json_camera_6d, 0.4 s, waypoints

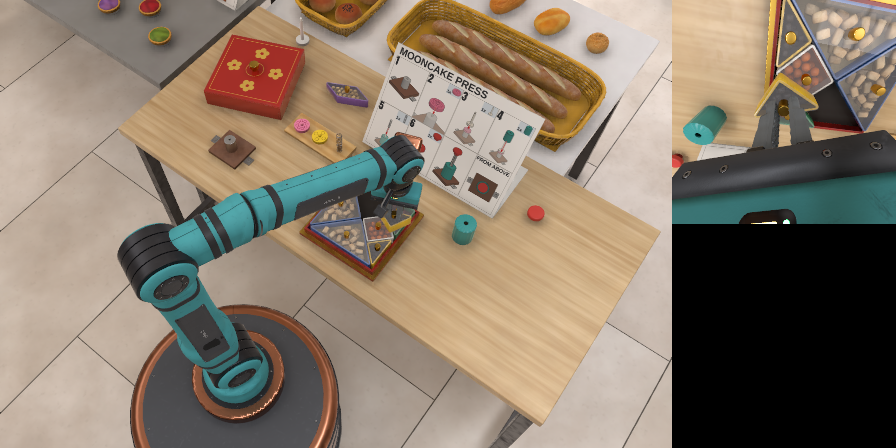R 142 -27 1637, 2 50 87, -97 -22 15, 13. Base. Camera 1536, -2 -49 -87
{"arm": {"position": [0.142, -0.027, 1.637], "rotation": [-0.260, 0.840, -0.476, -0.965, -0.216, 0.147], "gripper": 0.013}, "base": [0.000, 0.000, 0.000]}

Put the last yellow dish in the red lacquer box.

{"arm": {"position": [0.089, -0.066, 1.684], "rotation": [-0.533, 0.739, -0.412, -0.846, -0.452, 0.282], "gripper": 0.000}, "base": [0.000, 0.000, 0.000]}
